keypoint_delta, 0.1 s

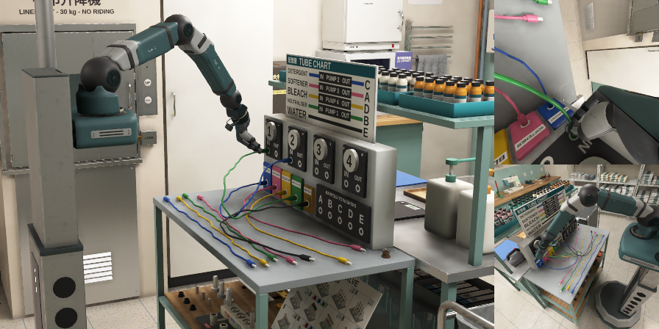R 43 526 2561, 73 68 -4, -36 44 83, 0, tips 17 38 125, 17 55 126, 6 45 63. Camera 707, 0 22 98, 100 0 0

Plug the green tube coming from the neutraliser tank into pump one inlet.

R500503498501499502501499502t503536481i508464479m500500500
